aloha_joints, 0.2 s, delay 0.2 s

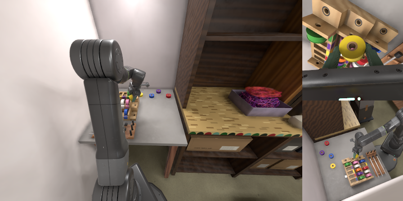R joints 34 30 78 23 59 52, 526 -292 157, 40 14 -91, -92 12 -38, 55. Torso joints 469. Base. Camera -97 -50 619, 66 -45 -60, -56 -83 0
[0.585, 0.520, 1.357, 0.402, 1.025, 0.913, 0.50, 0.469, 0.000, 0.000, 0.000]

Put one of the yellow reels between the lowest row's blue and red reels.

[0.528, 0.489, 1.438, 0.527, 1.062, 1.153, 0.45, 0.469, 0.000, 0.000, 0.000]
